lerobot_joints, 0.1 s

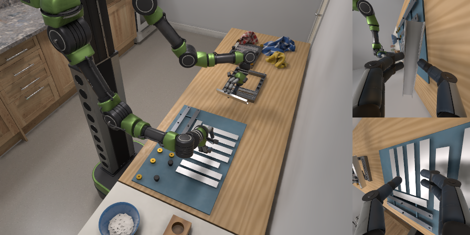R joints -3 21 77 75 -89 86, 618 -7 974, 14 58 -80, 17 -81 -56, 39, tips 0 -28 146, 12 27 147, -12 27 147. L joints 37 28 66 25 -109 -132, 519 375 967, -9 -92 -38, 17 36 -92, 27, tips 0 22 145, 12 -22 146, -12 -22 146. Torso joints 697. Base. Camera 956 -752 1904, -42 59 -69, 82 58 0
{"right_j1.pos": -3.0, "right_j2.pos": 21.3, "right_j3.pos": 76.9, "right_j4.pos": 74.8, "right_j5.pos": -89.2, "right_j6.pos": 85.7, "right_grip.pos": 31, "right_thumb_x.pos": 0.0, "right_thumb_y.pos": -28.4, "right_thumb_z.pos": 145.6, "right_index_x.pos": 11.5, "right_index_y.pos": 27.3, "right_index_z.pos": 146.8, "right_middle_x.pos": -11.5, "right_middle_y.pos": 27.4, "right_middle_z.pos": 146.7, "left_j1.pos": 36.9, "left_j2.pos": 28.4, "left_j3.pos": 66.5, "left_j4.pos": 25.2, "left_j5.pos": -109.0, "left_j6.pos": -132.0, "left_grip.pos": 21, "left_thumb_x.pos": 0.0, "left_thumb_y.pos": 21.7, "left_thumb_z.pos": 144.9, "left_index_x.pos": 11.5, "left_index_y.pos": -21.9, "left_index_z.pos": 146.4, "left_middle_x.pos": -11.5, "left_middle_y.pos": -22.0, "left_middle_z.pos": 146.3, "t1.pos": 697.1, "forward.pos": 0.0, "left.pos": 0.0, "turn_left.pos": 0.0}

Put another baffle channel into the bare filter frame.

{"right_j1.pos": -0.8, "right_j2.pos": 28.3, "right_j3.pos": 72.4, "right_j4.pos": 56.1, "right_j5.pos": -98.3, "right_j6.pos": 89.9, "right_grip.pos": 31, "right_thumb_x.pos": 0.0, "right_thumb_y.pos": -28.4, "right_thumb_z.pos": 145.5, "right_index_x.pos": 11.5, "right_index_y.pos": 26.9, "right_index_z.pos": 146.8, "right_middle_x.pos": -11.5, "right_middle_y.pos": 27.0, "right_middle_z.pos": 146.7, "left_j1.pos": 40.1, "left_j2.pos": 28.7, "left_j3.pos": 73.2, "left_j4.pos": 8.9, "left_j5.pos": -106.1, "left_j6.pos": -132.3, "left_grip.pos": 10, "left_thumb_x.pos": 0.0, "left_thumb_y.pos": 6.0, "left_thumb_z.pos": 139.2, "left_index_x.pos": 11.5, "left_index_y.pos": -9.1, "left_index_z.pos": 142.5, "left_middle_x.pos": -11.5, "left_middle_y.pos": -9.1, "left_middle_z.pos": 142.4, "t1.pos": 697.1, "forward.pos": 0.0, "left.pos": -0.2, "turn_left.pos": 0.0}
